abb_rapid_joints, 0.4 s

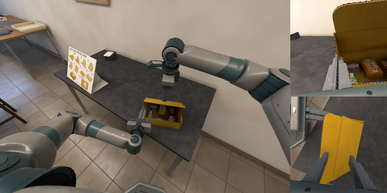R joints 86 13 -80 100 80 -99 -8, 583 31 267, 12 1 -99, 99 6 12, 56. L joints 42 35 -96 124 -39 -97 97, 570 146 116, 97 8 -21, 9 -100 4, 2. Torso joints 761. Base. Head 15 46. Camera 133 22 707, 67 18 -72, 26 -97 0
T_ROB_R: MoveAbsJ [85.7,12.6,-79.8,99.9,80.1,-98.8,-8.0], vmax, fine, tool0;
T_ROB_R: g_MoveTo 56.2;
T_ROB_L: MoveAbsJ [42.2,35.0,-96.1,124.5,-38.6,-97.3,97.5], vmax, fine, tool0;
T_ROB_L: g_MoveTo 2.0;
Set_torso [760.8];
Set_base [0.0,0.0,0.0];
Set_head [15.0,46.0];

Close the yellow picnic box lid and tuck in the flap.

T_ROB_R: MoveAbsJ [81.0,14.3,-84.6,107.7,68.5,-95.1,-2.1], vmax, fine, tool0;
T_ROB_L: MoveAbsJ [42.1,35.0,-96.1,124.4,-38.8,-97.3,97.7], vmax, fine, tool0;
T_ROB_L: g_MoveTo 0.1;
Set_head [14.9,46.0];
